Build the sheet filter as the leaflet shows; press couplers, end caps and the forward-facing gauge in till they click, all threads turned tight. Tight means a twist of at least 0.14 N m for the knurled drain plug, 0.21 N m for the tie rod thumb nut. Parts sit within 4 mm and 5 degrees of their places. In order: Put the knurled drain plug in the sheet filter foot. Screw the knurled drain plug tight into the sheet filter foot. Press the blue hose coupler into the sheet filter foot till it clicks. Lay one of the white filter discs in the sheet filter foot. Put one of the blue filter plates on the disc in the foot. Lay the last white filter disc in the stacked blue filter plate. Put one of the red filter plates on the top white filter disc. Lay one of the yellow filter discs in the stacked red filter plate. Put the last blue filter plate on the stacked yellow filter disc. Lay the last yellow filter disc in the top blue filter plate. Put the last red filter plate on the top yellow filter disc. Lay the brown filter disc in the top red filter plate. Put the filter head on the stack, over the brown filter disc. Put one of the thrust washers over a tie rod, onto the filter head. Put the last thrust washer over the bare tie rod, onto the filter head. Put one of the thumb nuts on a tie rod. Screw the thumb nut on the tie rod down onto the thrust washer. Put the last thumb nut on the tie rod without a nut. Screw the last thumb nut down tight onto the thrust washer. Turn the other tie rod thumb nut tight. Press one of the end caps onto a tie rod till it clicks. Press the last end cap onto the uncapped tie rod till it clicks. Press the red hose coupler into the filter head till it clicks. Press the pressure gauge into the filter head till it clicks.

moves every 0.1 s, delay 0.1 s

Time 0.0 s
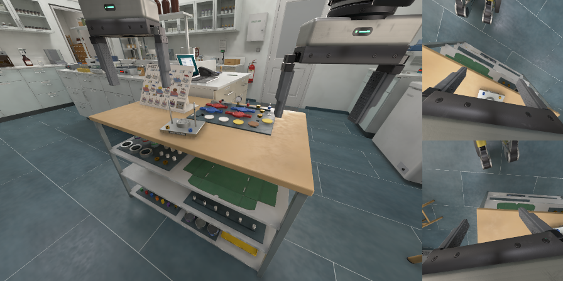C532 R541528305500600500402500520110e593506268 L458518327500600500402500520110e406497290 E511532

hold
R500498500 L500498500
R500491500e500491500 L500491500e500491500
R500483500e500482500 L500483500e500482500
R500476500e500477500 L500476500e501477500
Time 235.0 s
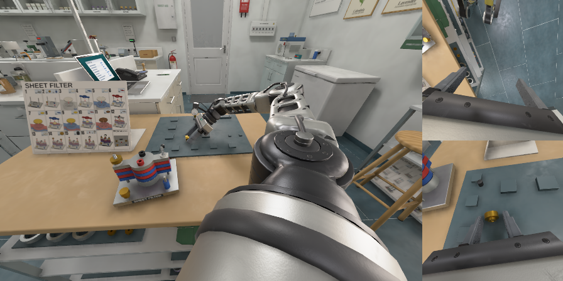C536 R468602386428566479472500596044e549540344 L388516221500600500452500412110e409494160 E438536

R500500500503500487500
R500500500505499483500
R500500501506499482500
R500500501506500482500
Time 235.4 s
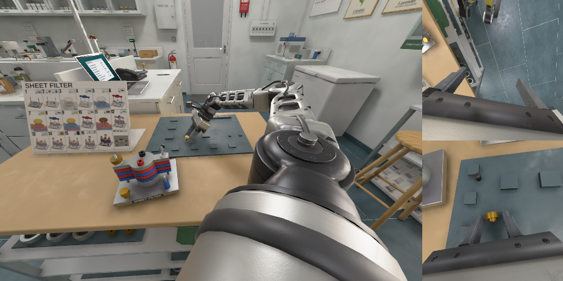C536 R468602386445582484472500596044e547539345 L388516221500600500452500412110e409494160 E438536

R501500501506501481500
R500500500506500481500e483493506 Le500500500
R500500500506500481500
R500499501506500481500
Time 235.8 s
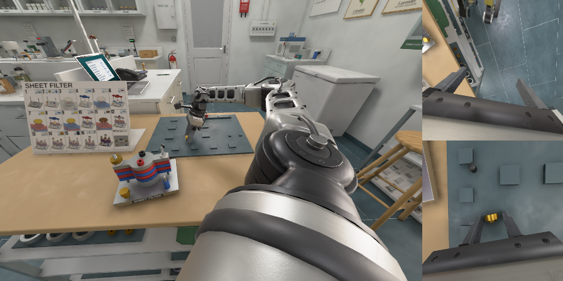C536 R468602386467594490472500596044e543537347 L388516221500600500452500412110e409494160 E438536

R501501500505500481500
R501500500505500481500
R501500500506500481500
R501500500506500481500
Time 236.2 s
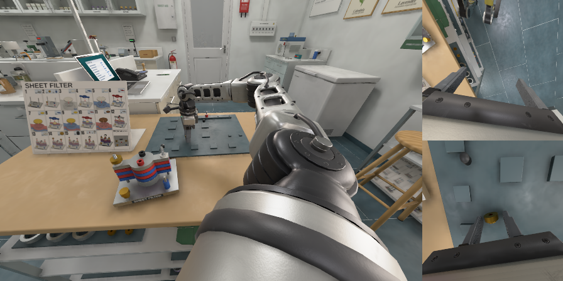C536 R468602386495600498472500596044e533534349 L388516221500600500452500412110e409494160 E438536

R500500500505500482500
R500500500505500482500
R501501500506500481500
R501500500506500481500
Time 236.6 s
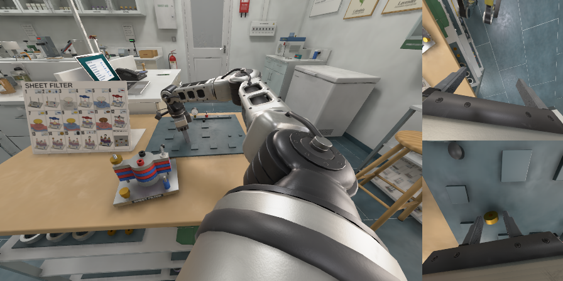C536 R468602386522597506472500596044e521532350 L388516221500600500452500412110e409494160 E438536

R501500500506500481500
R500500500506500481500e465498494
R500500500505500481500
R500499501505500484500
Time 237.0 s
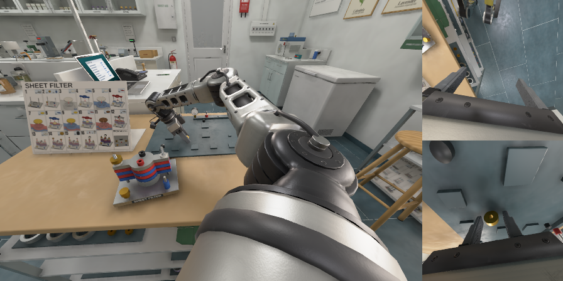C536 R469602386548586514472500596044e506532349 L388516221500600500452500412110e409494160 E438536

R500499500504499488500
R501499500502500492500
R500500500501500496500
hold
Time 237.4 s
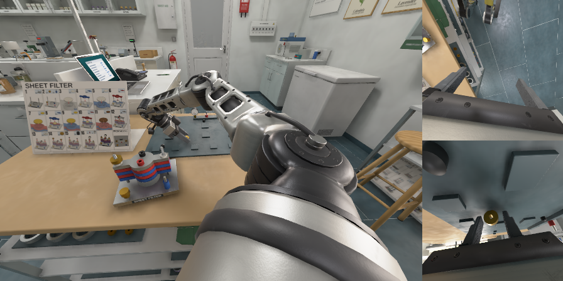C536 R469601386562577518472500596044e496533347 L388516221500600500452500412110e409494160 E438536

R500500500
hold
R500500500500500500460
R500500500500500500460
R500500500500500500470
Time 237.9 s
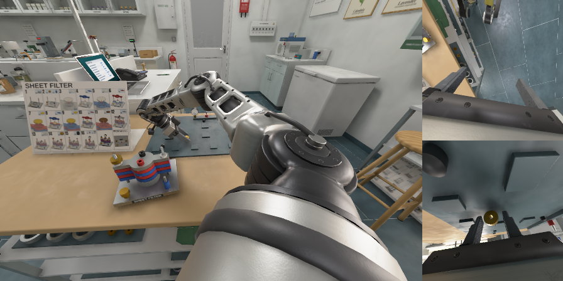C536 R469601386562576518472500596030e495534346 L388516221500600500452500412110e409494160 E438536

hold
R500499499499500502500
R499496498499500504500
R498491496498499508500
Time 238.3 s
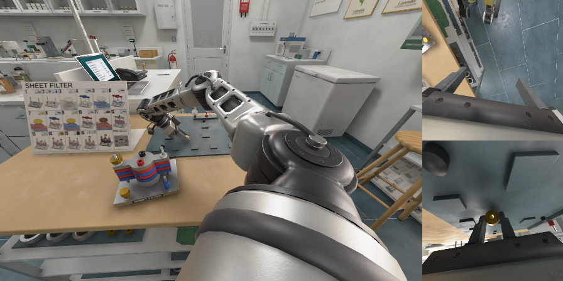C536 R469601386561578518472500596029e496533347 L388516221500600500452500412110e409494160 E438536

R497487489496498513500
R497485482494498516500
R496485479494498518500
R495486478494499518500
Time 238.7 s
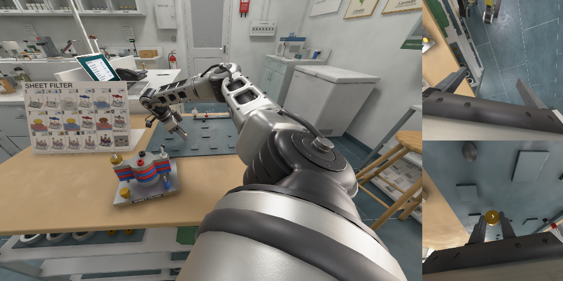C536 R467596380544589514469500595029e507529349 L388516220500600500452500412110e409494160 E438536

R495486477493498518500
R495486477493498518500
R495486477493498517500
R495486477493498517500
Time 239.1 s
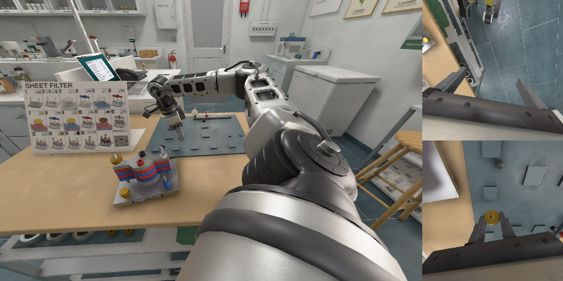C536 R465590371517598507467500594029e523528350 L388516221500600500452500412110e409494160 E438536

R495485477493498518500
R495486478493498516500
R496488482494499513500
R497490485495499511500
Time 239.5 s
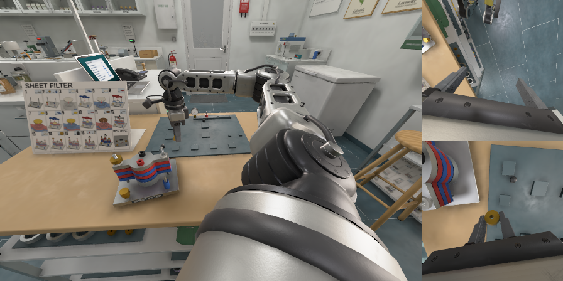C536 R463584361493600497464500593029e536531348 L388516220500600500452500412110e409494160 E438536

R497490484495499512500
R496488482494498514500
R495486479493498516500
R495485477493498516500
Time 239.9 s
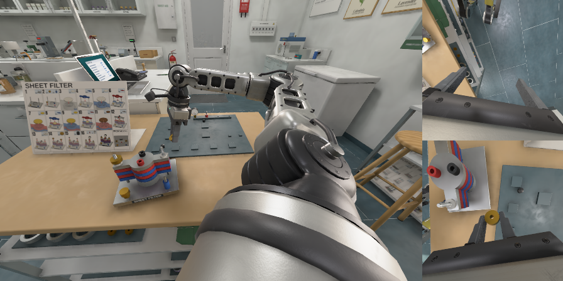C536 R461579354474596489462500592029e545534346 L388516221500600500452500412110e409494160 E438536

R496484475493498517500
R496484475492498517500
R496484475491498517500
R496485475491497517500e518516488
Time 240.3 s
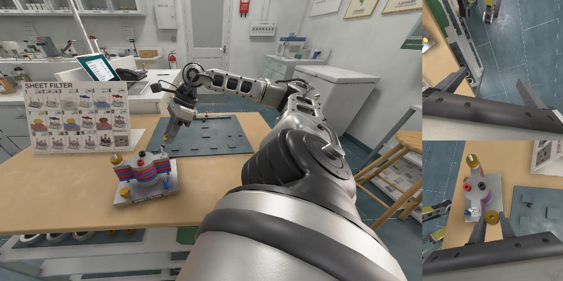C536 R459572343451585478459500591029e554539342 L388516220500600500452500412110e409494160 E438536

R496487474492498517500
R496490477493498516500
R498496484494499512500
R499501491496499507500
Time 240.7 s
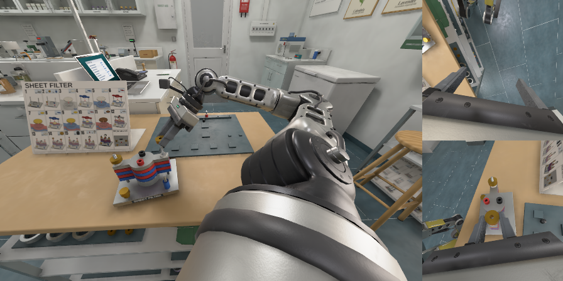C536 R458567333434568468457500590029e562545337 L388516220500600500452500412110e409494160 E438536

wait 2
R500500500500500500500
hold
R500501500
R501504501
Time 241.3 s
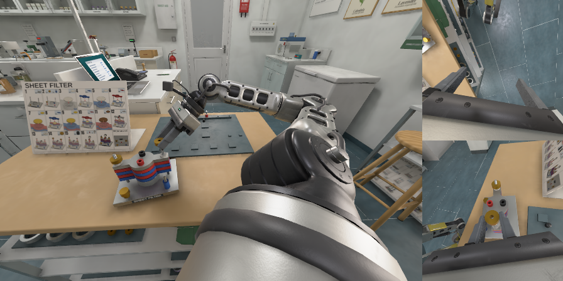C536 R457567331431564466456500590029e564546335 L388516221500600500452500412110e409494160 E438536

R501508501
R501509501
R500510500
R500512500
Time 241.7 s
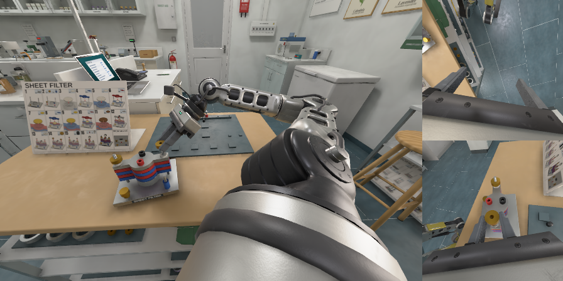C536 R458570332431564466456500590029e565547335 L388516221500600500452500412110e409494160 E438536

R500513500
R500511500
R500507500
hold
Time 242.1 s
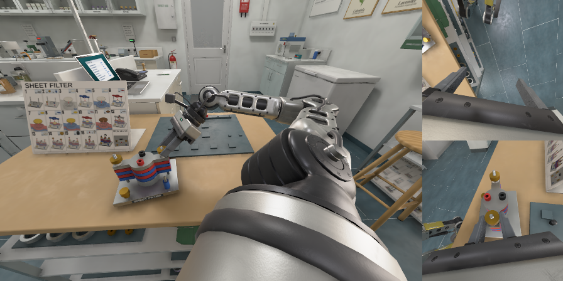C536 R458575332431564466456500590029e565547334 L388516220500600500452500412110e409494160 E438536

hold
hold
R500500501500500500510
R500500501500500500508
R500500500
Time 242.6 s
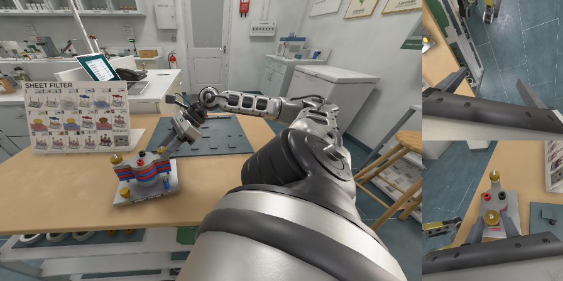C536 R458576332431564466456500590038e565547334 L388516221500600500452500412110e409494160 E438536

hold
R500500499500500499500
R500501500502500496500
R500501500504500493500
R500500500505500490500
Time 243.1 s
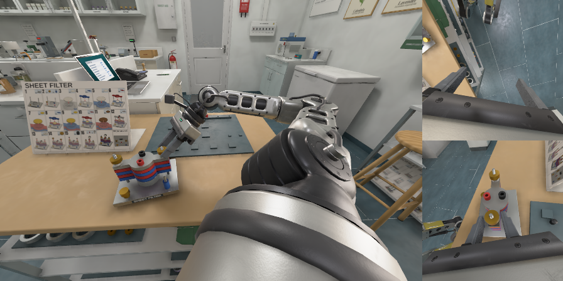C536 R458576332433566467456500590037e565546335 L388516220500600500452500412110e409494160 E438536

R500501500506500487500
R500501500508500485500
R500500500508500484500
R500500500508500484500
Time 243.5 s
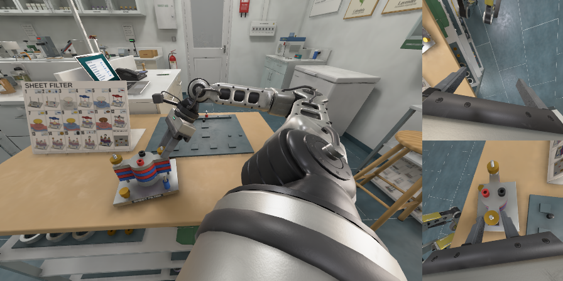C536 R458576332446580474456500590037e558541340 L388516221500600500452500412110e409494160 E438536

R500500500508500484500
R500499500508500484500
R501499501508500485500
R501499501508500485500
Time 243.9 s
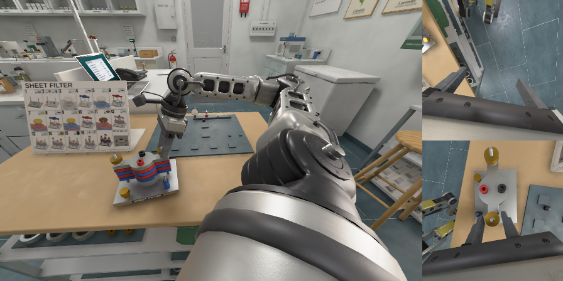C536 R458576332467593484456500590037e547535345 L388516221500600500452500412110e409494160 E438536

R501499500508500485500
R500499500507500485500e470481505
R500499500506500487500
R501498501505500490500
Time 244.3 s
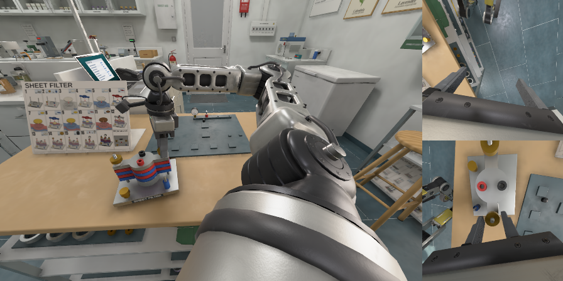C536 R458576332489599494456500590037e535528348 L388516221500600500452500412110e409494160 E438536

R501499500504500493500
hold
hold
hold
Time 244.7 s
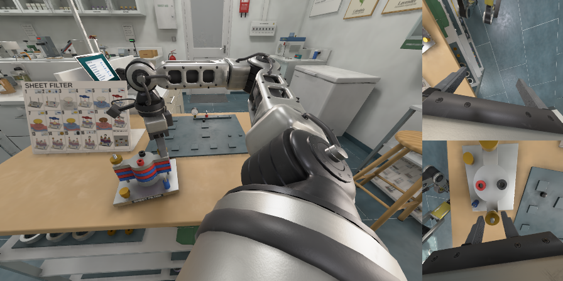C536 R458575332500600500456500590037e528524349 L388516221500600500452500412110e409494160 E438536

R500501500500478500500
R500500500500457500500
R500500500500449500500
R500500500500448500500e501499500
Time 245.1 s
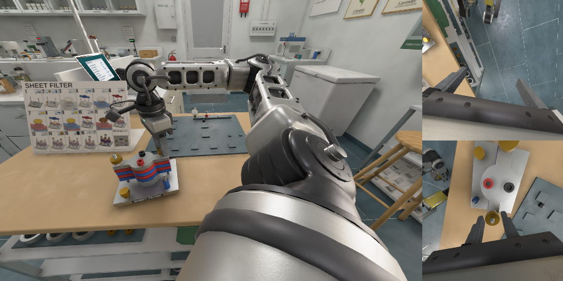C536 R458575332500600500431500572037e528525349 L388516221500600500452500412110e409494160 E438536

R500500500500448500500
R500500500500448500500
R500500500500449500500
R500500500500449500500
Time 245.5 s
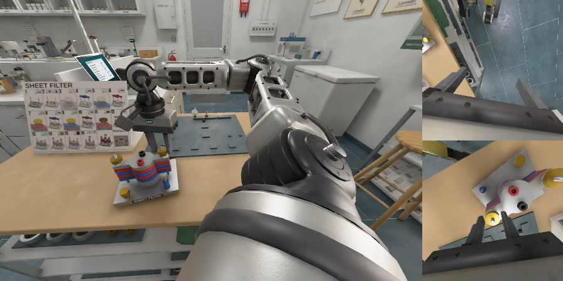C536 R458575332500600500400500504037e528525349 L388516221500600500452500412110e409494160 E438536

R500500500500448500500e501499500
R500500500500448500500
R500500500500448500500
R500500500500449500500
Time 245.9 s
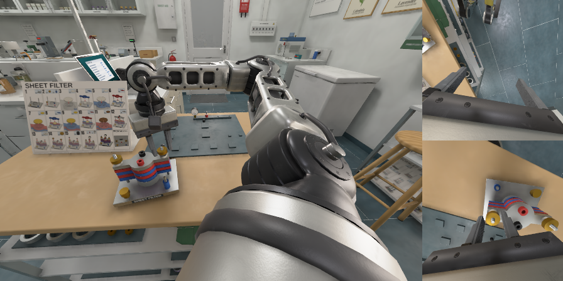C536 R458575332500600500425499433037e528526349 L388516221500600500452500412110e409494160 E438536

R500500500500449500500
R500500500500452500500e500499500
R500500500500469500500
hold
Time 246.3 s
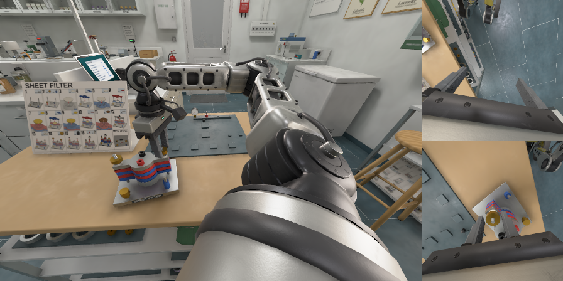C536 R458576332500600499490499400037e528527349 L388516220500600500452500412110e409494160 E438536

hold
hold
R500500500500523500463
R500500500500545500500
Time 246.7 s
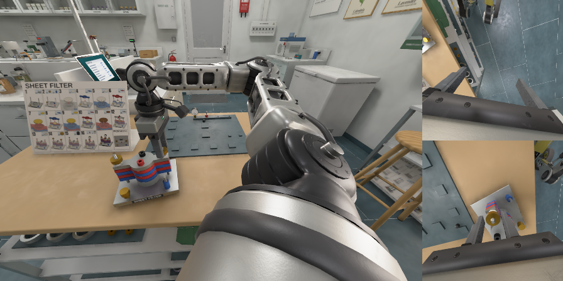C536 R458575332500600499500499400037e528527349 L388516221500600500452500412110e409494160 E438536

R500500501501554500500
R500500501500555500500e500496499
R500500501500555500500
R500500501500555499500
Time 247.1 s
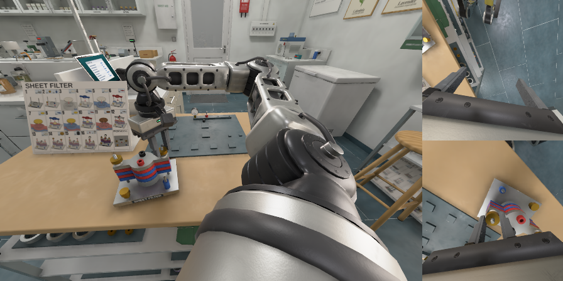C536 R458575332500600500434499425029e528526349 L388516220500600500452500412110e409494160 E438536

R500500501500555500500
R500500501500555500500
R500500501500555499500e499495499
R500500501500555499500
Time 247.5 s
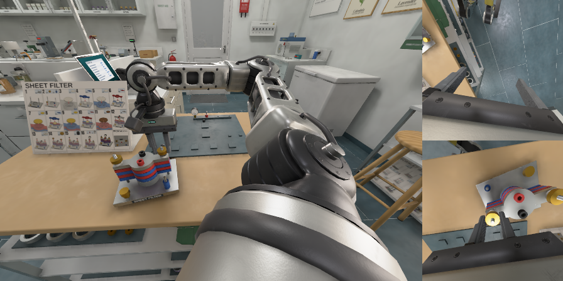C536 R458575332500600499400500497029e528526349 L388516220500600500452500412110e409494160 E438536

R500500501501555500500
R501500501501555500500
R501500501500555499500
R501500501500554500500e500496499
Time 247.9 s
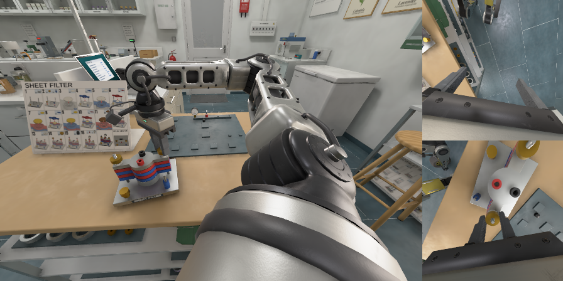C536 R458575332500600500429500570029e528525349 L388516220500600500452500412110e409494160 E438536

R500500501500554500500
R500500501500555499500
R501500501500555499500
R501500501500555500500
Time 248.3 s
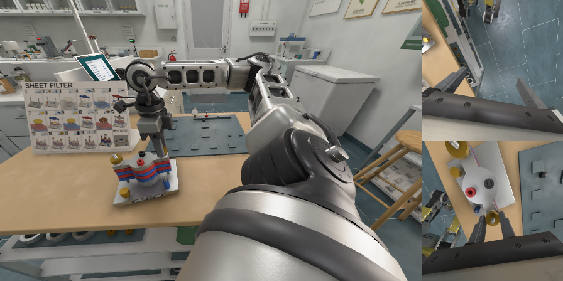C536 R458575332500600500502500600029e528524349 L388516221500600500452500412110e409494160 E438536

R501500501500555500500e501497499
R501500501500555500500
R500500501500555500500
R500500501500555500500
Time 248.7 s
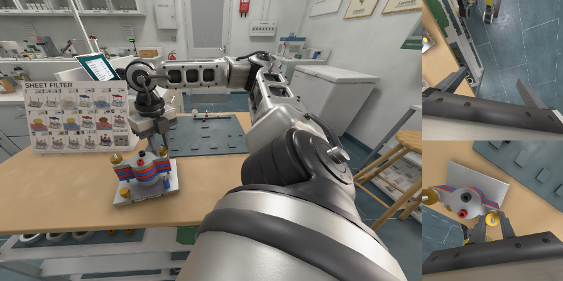C536 R458575332500600500574500567029e529523349 L388516220500600500452500412110e409494160 E438536

R500500501500555500500e499496499
R501500501500555500500
R501500500500555500500
R500500500500555500500
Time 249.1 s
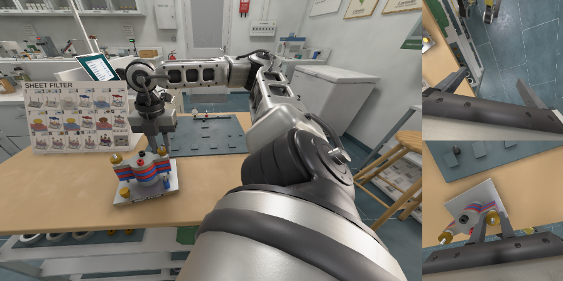C536 R458575332500600500600500492029e529522349 L388516221500600500452500412110e409494160 E438536

R500500500500555500500
R500500501500551500500e500496499
R500500501500532500500
R500500501500512500500
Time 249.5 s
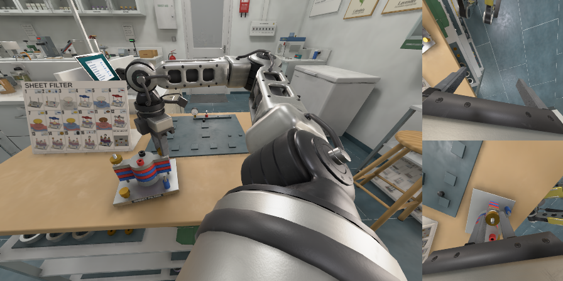C536 R458575332500600500565500424029e529522348 L388516221500600500452500412110e409494160 E438536

hold
hold
R500500501500477500510
R500500501500455500508
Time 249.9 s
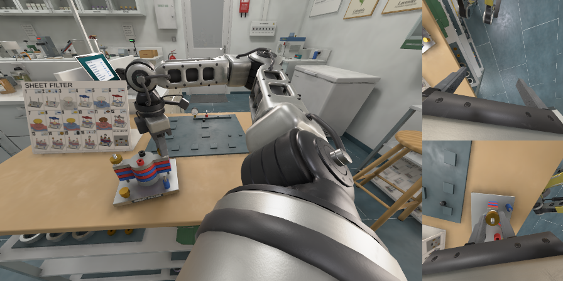C536 R458575332500600500556500417029e529521348 L388516220500600500452500412110e409494160 E438536

R500500500500446500500
R500500499500445500500e500499500
R500500500500445500500
R500500500500445500500
